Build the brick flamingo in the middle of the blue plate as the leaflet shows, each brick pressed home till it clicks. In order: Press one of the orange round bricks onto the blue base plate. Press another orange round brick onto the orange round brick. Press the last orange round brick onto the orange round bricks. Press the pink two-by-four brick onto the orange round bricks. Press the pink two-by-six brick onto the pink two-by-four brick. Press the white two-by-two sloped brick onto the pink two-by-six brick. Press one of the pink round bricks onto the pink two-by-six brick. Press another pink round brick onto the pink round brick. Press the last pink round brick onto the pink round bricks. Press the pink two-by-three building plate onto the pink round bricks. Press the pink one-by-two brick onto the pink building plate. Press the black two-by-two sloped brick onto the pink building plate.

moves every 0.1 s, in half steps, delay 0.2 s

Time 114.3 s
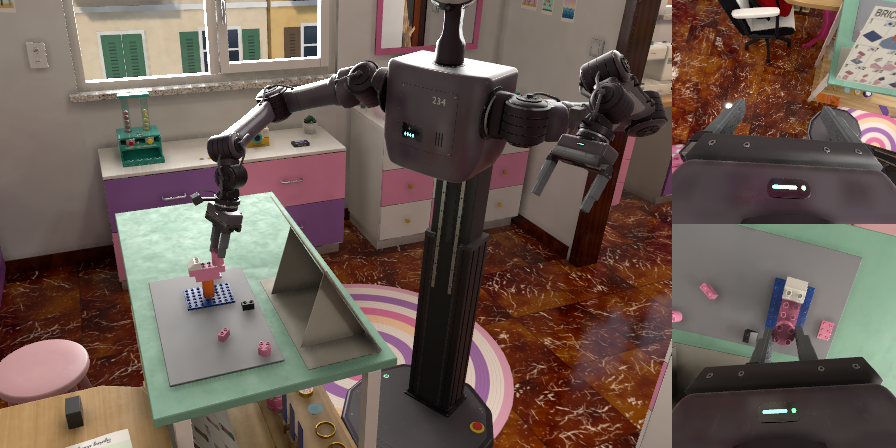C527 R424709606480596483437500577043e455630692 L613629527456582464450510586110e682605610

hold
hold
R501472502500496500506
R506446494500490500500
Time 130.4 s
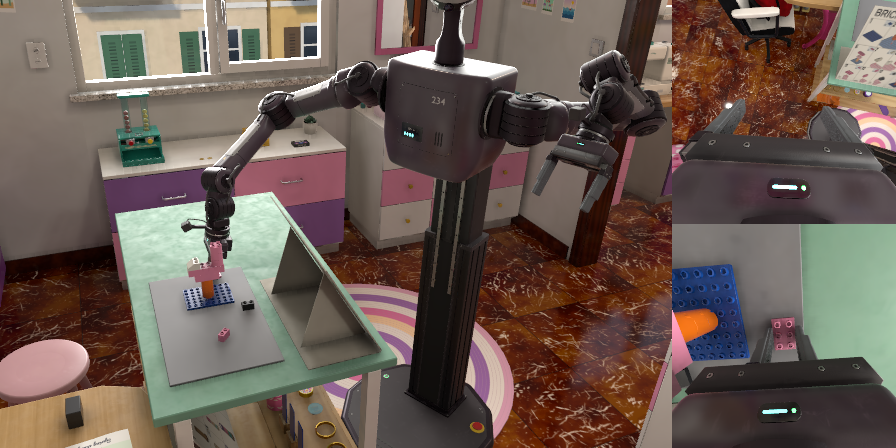C527 R413741630484598494464500593031e457635692 L614629527456582464450510586110e682605610

R498418505
R500406504
R503400496
R507402487501502497500
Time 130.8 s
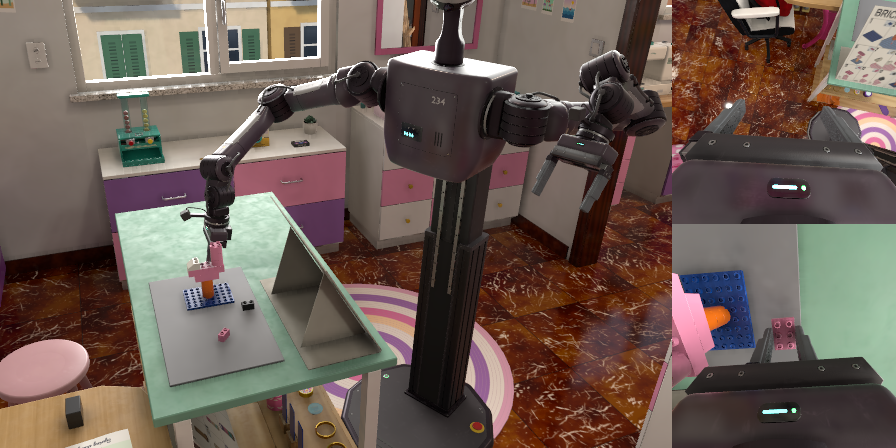C527 R413726630483598494464500593031e457626698 L614629527456582464450510586110e682605610

R514410472
R522418456
R530428441e475504441
R534442432499502498500e469494426
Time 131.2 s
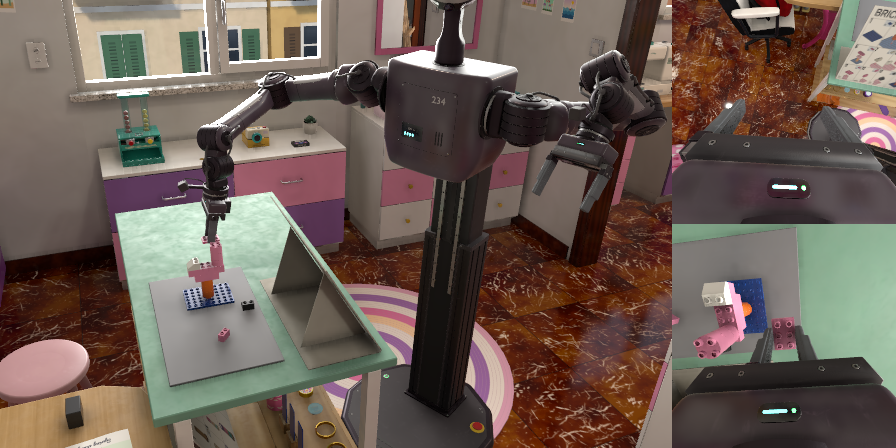C527 R416705625484598494465500594031e455622698 L614629527456582464450510586110e682605610

R533466430e470494419
R530490441e475492423
R518510466500500500500e482496437
R506520490e490502460
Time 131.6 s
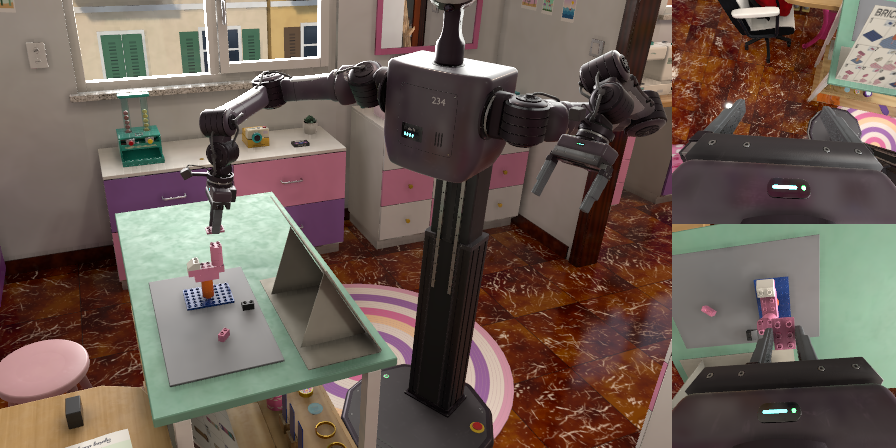C527 R423694610484599494466500594031e451619687 L614629527456582464450510586110e682605610

R501520502e493504470
Re493502470
hold
hold
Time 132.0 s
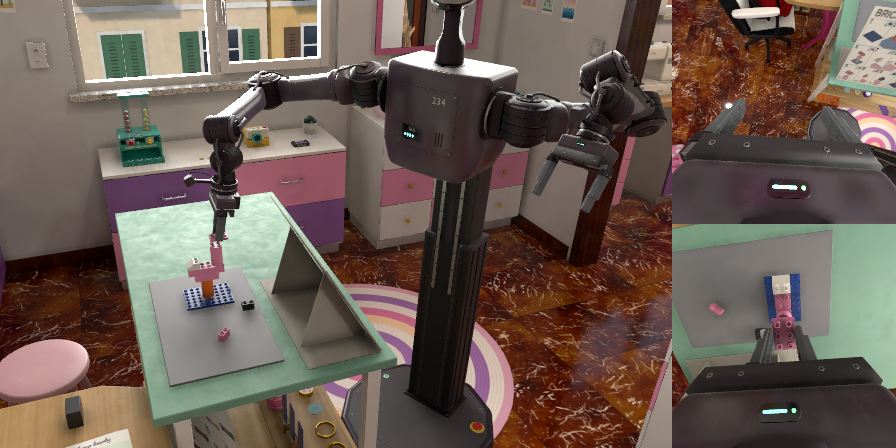C527 R425696607484599494465500594031e450618685 L614629527456582464450510586110e682605610

hold
hold
R499512503
R498518501e492498468
